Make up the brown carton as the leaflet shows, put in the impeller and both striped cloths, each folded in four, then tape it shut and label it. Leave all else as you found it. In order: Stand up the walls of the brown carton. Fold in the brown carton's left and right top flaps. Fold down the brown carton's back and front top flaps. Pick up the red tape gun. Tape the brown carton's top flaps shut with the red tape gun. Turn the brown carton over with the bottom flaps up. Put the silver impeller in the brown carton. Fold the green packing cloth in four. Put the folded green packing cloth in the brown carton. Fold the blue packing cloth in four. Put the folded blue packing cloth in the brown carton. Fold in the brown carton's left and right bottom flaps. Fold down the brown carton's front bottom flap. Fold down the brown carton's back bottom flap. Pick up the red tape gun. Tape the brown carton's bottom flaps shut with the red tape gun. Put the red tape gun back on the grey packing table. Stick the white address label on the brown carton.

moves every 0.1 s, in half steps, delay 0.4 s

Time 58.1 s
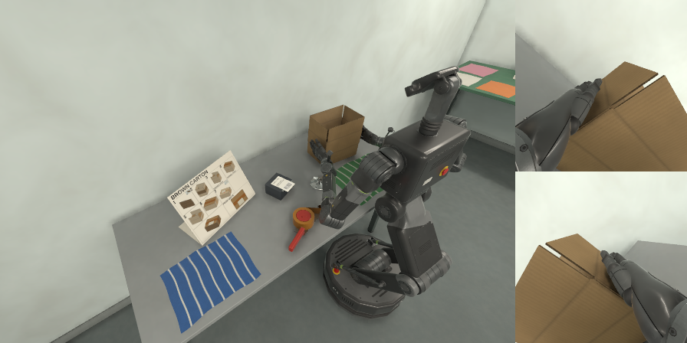C542 R633734572400500504504500600030t556604575i527643597m505654602r483645598l460623585e737731494 L588734551563500578578500437030t557396574i527356597m505347602r483355598l460377585e565740422

R510442511467488500500e543418565 L481444498479514473500e411420523
R509442513467486500500e543396574 L480444500479512473500e419418525
R507444514466486502500 L477446503477512472500e431418522
R506452516469488501500 L480454504480512476500e445428519
R507462514476492500500 L483462503484510482500
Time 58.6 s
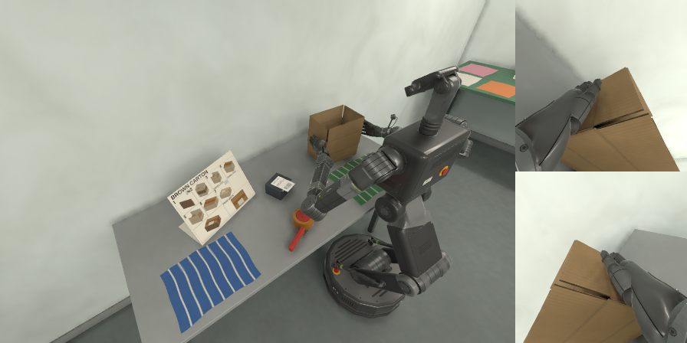C542 R635722574400498495495526596030t556604575i527643597m505654602r483645598l460623585e746719505 L585722551569498572569474433030t556396574i527356597m505347602r483355598l460377585e545728426

R508474512481494498500e510418535 L488472501489508486500
R507474510483494499500e505440524 L488472501490506489500
R508470512480494500500e502460514 L486470502487508485500
R508460517473492501500e499486508 L480462504483510479500
R506454520468488503500e495500506 L477454507480512476500
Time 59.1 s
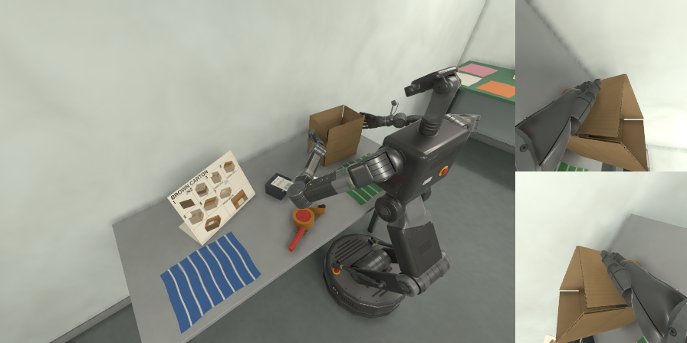C542 R637711577401495487486549586030t556604575i527643597m505654602r483645598l460623585e754693522 L581711551575495566556451433030t556396574i527356597m505347602r483355598l460377585e529710431

R505454522468488503500e489506510 L474456508480512476500
R505456522468488503500 L472458509480510476500e480424515
R506458525468488503500 L471460511478510475500e492462512
R506458527466488502500 L475458511477512472500e501492513
R505456528466488502500 L477456512480514471500e505502518
